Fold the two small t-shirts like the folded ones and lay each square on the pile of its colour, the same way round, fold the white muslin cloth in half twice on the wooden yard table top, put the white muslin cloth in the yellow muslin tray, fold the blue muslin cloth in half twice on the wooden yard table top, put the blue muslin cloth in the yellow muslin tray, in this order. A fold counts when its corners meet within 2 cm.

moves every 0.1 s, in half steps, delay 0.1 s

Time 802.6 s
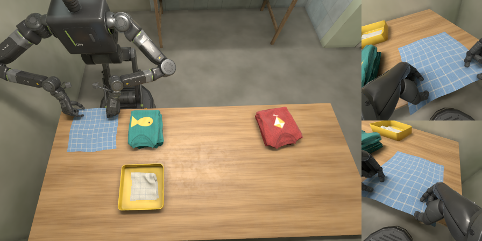C565 R350762392540590516504515401017t515524625i515569625m506543574r490541566l478539560e254697424 L391762390458590512496485599018t514476624i515431626m507456574r490460566l479461559e481726444

hold
hold
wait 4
R500500500 L502498498
Le502494494
L500500500
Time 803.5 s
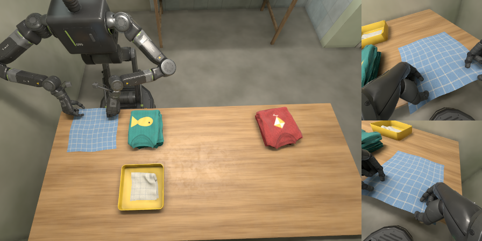C565 R350762393540590516504515401017t515524625i515568625m506543574r490541566l478539560e254697425 L391762390458590512496485599018t514476624i515431626m507456574r490460566l479461559e481726444

Ri500501501
Ri500502501
hold
Li499500500
R500502500
R500504500 L500502500
Ri499503500
R502504502 L502502502
R502504504 L502502504i500499500
R500504508
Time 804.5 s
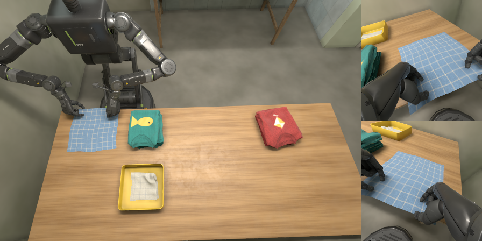C565 R350762392540590515504515401017t515524625i515568625m506543574r490541566l478539560e254698425 L391762390458590512496485599018t514476625i515431625m507456574r490460566l479461559e481726444

R499504514i499504501 L500504506
R499504516 L500502510
R499506518 L500502510
R499506518i500499500 L500504510
R499508516i500496500 L500504508
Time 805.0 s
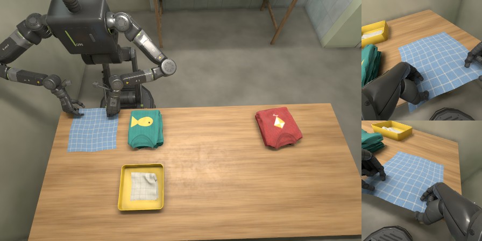C565 R350762394540590514504514401020t515524625i515574626m506543575r490541566l478539560e253698426 L391762391458590511496485599018t514476625i515430625m507456574r490460566l479461559e481726445

R501508512i500495499 L500502508
R502508510i500494499 Li499501500
Ri500494499 Li499502500
Ri499496499
Ri499496500
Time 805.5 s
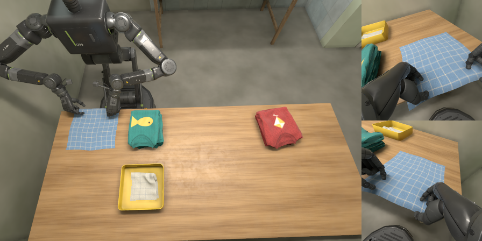C565 R350762396540590515504514401018t515524625i515571625m506543574r490541566l478539560e253699426 L391762392458590511496486599018t514476625i515430625m507456574r490460566l479461559e482726445

Ri499497500
hold
R500504506
R500498506 L502498504
R500492504500500500500 L502490504500500500500i500501500
R500484502496500500500e498490500 L500484504496500500500
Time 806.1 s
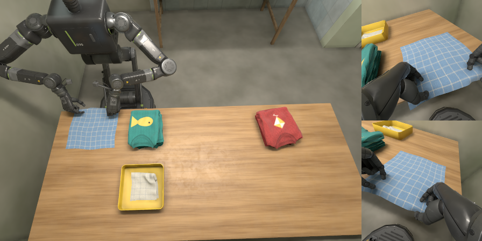C565 R350762397540590515504515401017t515524625i515568625m506543574r490541566l478539560e253699426 L391762393458590512496485599018t514476625i514431625m507456574r490460566l479461559e482726445

R500480502494500498500i500501500 L500480504494500502500
R498480504494500498500i500502500 L502480506494500502500
R498482504492500498500 L502482506492500502500i500499500
R498484502490500498500 L502486508490500502500
R498488504490500498500 L503490510490500502500
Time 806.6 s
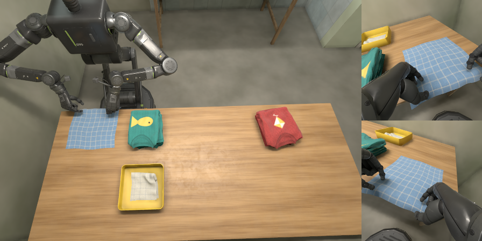C565 R349758397542590510504509400018t515524625i515569625m506543574r490541566l478539560e251697428 L391758394457590506496491600018t514476625i515430626m507456574r490460566l479461559e483725446

R494492506486500497500 L505492512486500501500
R492494506482500497500t500499500i500501500 L505494514482500501500t500501500
R492496510478500497500 L507494518478500501500
R489496511476500495500i500501500 L509496522476500503500i500499500
R487496513472500495500t500499500i500501500 L511496525472500503500t500501500
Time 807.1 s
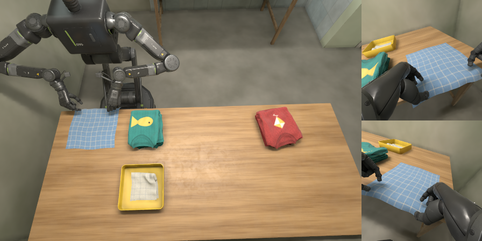C565 R348756398544590496505493400019t515523625i515570625m506543575r490541566l478539560e249699432 L393756397456590492496507600019t514477625i515430626m507456574r490460566l479461559e486726452

R487496513468500494500i500501500 L511496527468500502500t501501500
R485498515466500494500t500498500i500502500e484518539 L513498527466500502500t501502500i500498500e519500561
R485500515466500494500t500499500e486516537 L513500527466500502500t500501500i500499500e517498561
R485500515464500496500t500497500i500503500 L513500525466500500500t500502500i500497500
R485502515464500498500t500499500i499501500 L513504523464500498500t500501500i500499500
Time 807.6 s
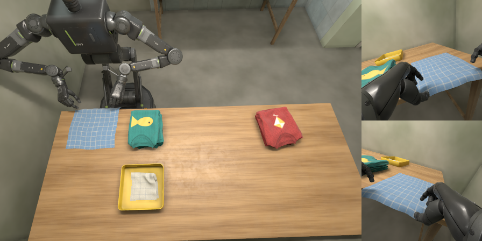C565 R344755401548583471504465407021t515522625i515572625m506543575r490541566l478539560e244704443 L396755403455583467496535593021t515478625i515428626m507456574r490460566l479461559e491726468

R487506515466500498500t500497500i499502500 L513508521464500498500t500503500i500497500
R487512515466500498500t500499500i500501500 L513514519466500498500t500501500i500499500
R487518515466498498500t500497500i500503500 L511518515466500498500t500503500i500497500
R489522515466498498500t500499500i500501500 L511520515466500498500t500501500i500499500
R491520514468500496500t500497500i500502500 L509520512468500498500t500503500i500498500
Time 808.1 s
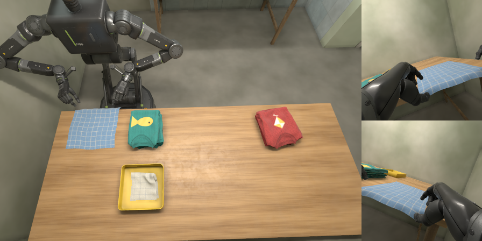C565 R340758405549569447504437422026t515519625i515575625m506543575r490541566l478539560e243710451 L399758407456569443497563578026t515481625i515425626m507456574r490460566l479461559e492727483

R494518510470500497500t500499500i500501500e514528501 L505520510470500499500t500501500
R496518506474500499500t501498500i500502500 L502518506472500499500t500502500i500498500
R500518504476500499500i500501500 L502516504476500499500i500499500
R500516504480500499500t500498500i500502500 L500514502480500499500t500502500i500498500
R502514502482500499500i500501500 L500514502482500499500i500499500
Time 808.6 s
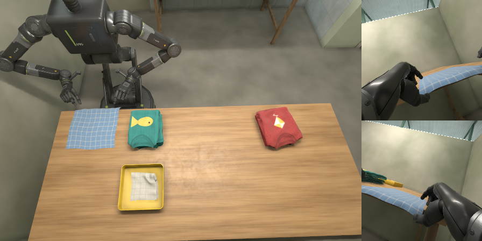C565 R339762407550553431502420440029t515516625i515577625m506543575r490541566l478539560e246718452 L401762409456553427498580560029t515483625i515423626m507456574r490460566l479461559e489731489

R502512500484500499500i500501500 L500514500482500499500i500499500
R500512500484500499500t500499500i500501500 L500512500484500499500t500501500i500499500
R500512500486500499500 L500512500486500499500
R500512500488500499500 L500512500488500499500
R500510500490500500500 L500510500490500500500
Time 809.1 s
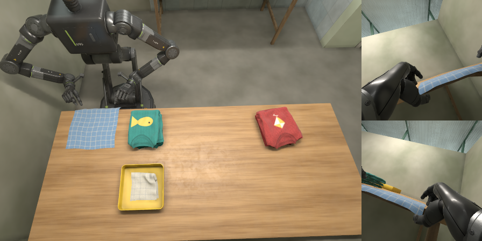C565 R339765407550542424502412453031t515515625i515579625m506543575r490541566l478539560e250723452 L401765410457542420498588547031t514485625i515421626m507456574r490460566l479461559e486734489

R500510500490500500500 L500508500490500500500
L500506498
hold
R502498498500500500500
hold
R500500498
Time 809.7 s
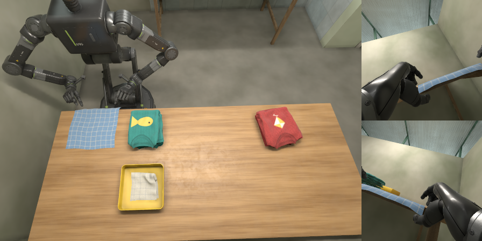C565 R339767408550537422502409458031t515515625i515579625m506543575r490541566l478539560e252726451 L400767410457537418498591542031t514485625i515421626m507456574r490460566l479461559e484736488

hold
hold
L500500496
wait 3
R502502496496500500500t500499500i500501500 L500502498496500500500
R502504494492500500500t500498500i500502500 L500502496492502500500t501501500i500499500
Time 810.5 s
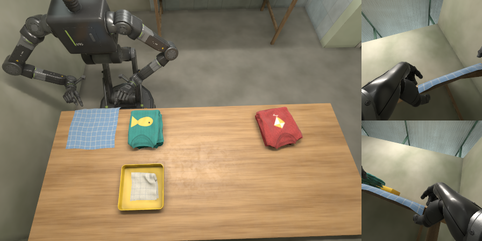C565 R339767408550537422502409458031t515515625i515579625m506543575r490541566l478539560e252726451 L400767410457537418498591542031t514485625i515421626m507456574r490460566l479461559e484736488

R502506494490500500500 L500504494490502500500
R500506494490500500500t500498500i500502500 L500502494490500500500
R500506494490500500500 L500502494488500499500t500501500
R502506492490500500500t500498500 L500502492488500499500
R502506490488500499500i500501500 L500504490490500500500
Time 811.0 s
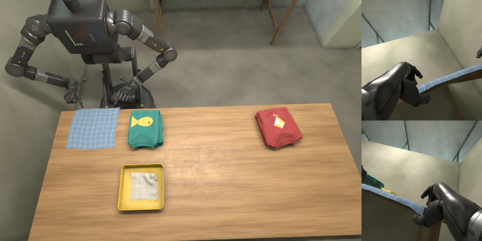C565 R339768406550530419501406466035t515513625i515581625m506543575r490541566l478539560e254728451 L400767409456530415499594534032t515486625i515420626m507456574r490460566l479461559e482738486

R502506490488500499500 L500502490490500500500
R503504488488500499500 L503502488488500499500
R501502486490500500500 L501502486488500499500
R501500484490500500500 L501500482488500499500
R501500480488500499500 L501498480488500499500
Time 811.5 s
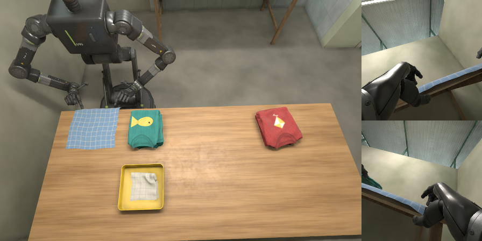C565 R340769404551521416501403476036t515511625i515582625m506543575r490541566l478539560e258731449 L401768406456521412499597524033t515486625i515420626m507456574r490460566l479461559e480741484

R501498478488500499500 L501498478490500500500
R501496478490500500500e513504485 L501498476490500500500
R501494484494500500500e507500486 L501496482
R500492490496502500500t500502500i500498500 L500492490496500500500t500499500i500501500
R500488498t500505500i500495500m500500499r500500499l501500499 L500488496t500495499i500505499m500500499r500500499
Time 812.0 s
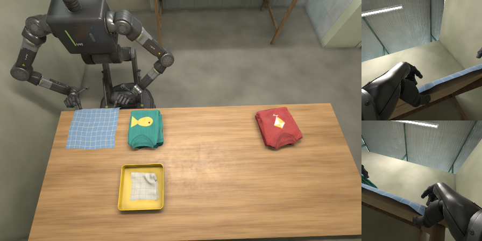C565 R340768399551513415500401485036t515511625i515582625m506543575r490541566l478539560e260732446 L401767401456513411500599514033t515486625i515420626m507456574r490460566l479461559e477743480

R500484500t500502500i500498500m501500500 L502486498t500498500i500502500m499500500r499500500
R500484502t500502500i500498500 L502486502t500497500i500503500r499500500
R500484504t501508499i501492499m500500498r500500499l500500499 L500488504t500491499i501508499m500500498r500500498l500500498
R500486508t500504500i500496500m499500500r500500501l500500501 L500490506t500497500i500503500m501500500r501500500l500500501
R500488510t500505500i500495500r500499500l500499500 L500490508t500495500i500505500m500500499r501500500l501500500
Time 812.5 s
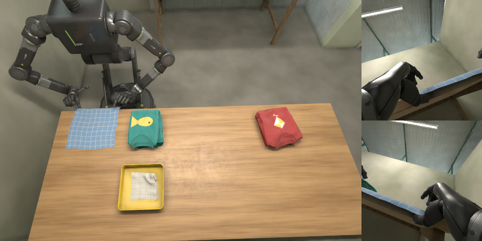C565 R340765399550512414500401486029t515516625i515577625m507543574r490540565l479539559e259731446 L401764401456512411500599514025t515481624i515426625m506456574r490460565l479461559e479742480

R500492508t499500500i499500500m500500501r500500501l500500501 L500490506t500501501i500500501m500500501r500500501l500500501
R500490504t500502500i500497500 L500490504t500497500i500503500
R500490502t501509499i501491499m500500498r500501498l500501498 L500492502t501490498i501510498m500500498r500499498l500500498
R500492500t500504500i500496500m500501500r499500500l500500499 L500494500t500499500i500502500m500500501r500500501l501500500
R500492498t500503500r500499500 L500494498t500495499i500505499m499500500r500500499l501500500
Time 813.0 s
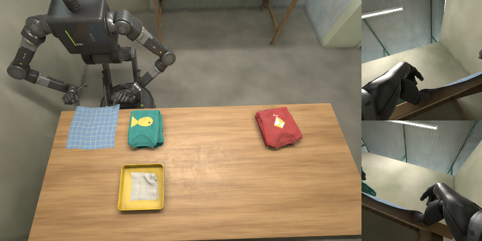C565 R340762401550512414500401486020t515522624i515571625m506543573r490540566l479539559e257730447 L401761403456512411500599514016t516475624i516432625m506456573r490460565l478461559e480741481

R500492498t500507499i500494499m500500499r500500499l500500499 L500494498t499502501i499498501m500500502r500500501l500500501
R500494496t500501500i500499500m500500501r500500501l500500501 L500494498502500500500t500497500i500503500m500500501
R500494496502500500500t500506499i500494499m500500499r500500499l501500500 L500494496t499501501i499499501r500500501
R500494494504500500500t499498501i499501501m500500502r500500501l501500501 L500496494502500500500
R500496494t500502500i500498500m500500501 L500496494504500500500t499500500i500501500
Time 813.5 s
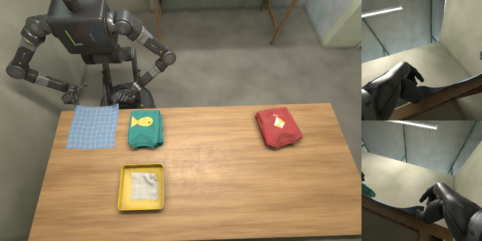C565 R340760401550513414500401486011t515529624i516566625m506543573r490540565l479539559e256729447 L401760402456513411500599515012t515472624i515434625m506457574r490460566l479461559e480740481

R500496494504498500500t500498501i500502501l500500501 L500496494i500501500
R500496494 L500498494504500500500
Rt500498500
hold
hold
